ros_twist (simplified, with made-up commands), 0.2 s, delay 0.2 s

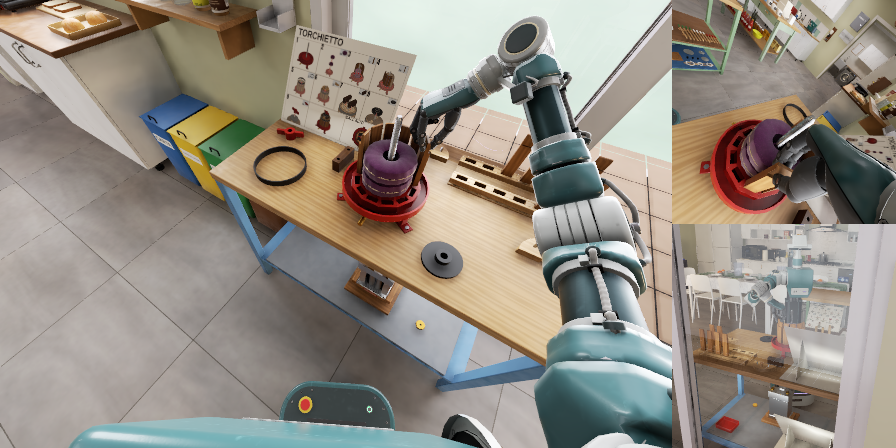R 629 -175 199, -1 5 -100, 8 100 4, 5, tips 15 35 124, 24 54 126, 6 55 125, -10 43 55, -22 42 50. Base. Camera 127 1 573, 58 4 -82, 6 -100 0

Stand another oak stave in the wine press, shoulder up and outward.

twist: {linear: {x: 0.001, y: 0.003, z: 0.001}, angular: {x: 0.00, y: 0.01, z: 0.00}}
gripper: {position: 0.000}
thumb: {thumb_x: 0.000, thumb_y: 0.000, thumb_z: 0.000}
index: {index_x: 0.000, index_y: 0.000, index_z: 0.000}
middle: {middle_x: 0.000, middle_y: 0.000, middle_z: 0.000}
ring: {ring_x: 0.000, ring_y: 0.000, ring_z: 0.000}
little: {little_x: 0.000, little_y: 0.000, little_z: 0.000}
cmd_vel: {linear: {x: 0.000, y: 0.000}, angular: {z: 0.00}}
